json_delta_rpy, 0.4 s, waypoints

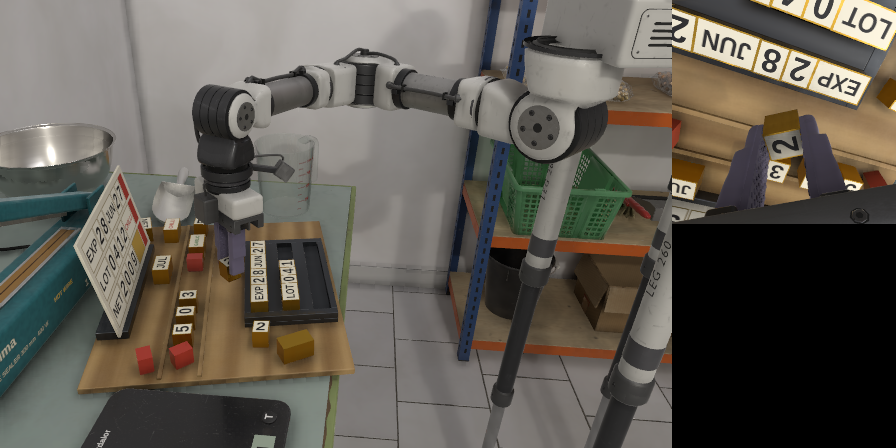R 711 3 83, 2 4 -100, -53 85 2, 24. Base. Camera 669 707 521, -14 -87 -47, -99 14 3

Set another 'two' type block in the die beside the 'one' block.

{"arm": {"position": {"x": -71.9, "y": -60.7, "z": -2.6}, "rotation": {"roll": 1.2, "pitch": -2.5, "yaw": 45.6}, "grip": 0.12}}
